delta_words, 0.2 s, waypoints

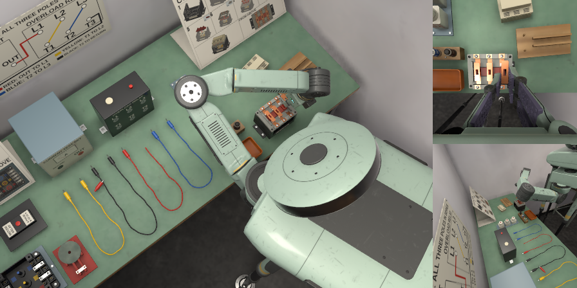R 277 1485 693, -16 96 22, 79 0 61, 13. Base. Camera 1623, 2 94 34, 100 -2 0

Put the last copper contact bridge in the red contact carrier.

R left 3 down 11 near 8 tipleft 1 close 5 B500500500
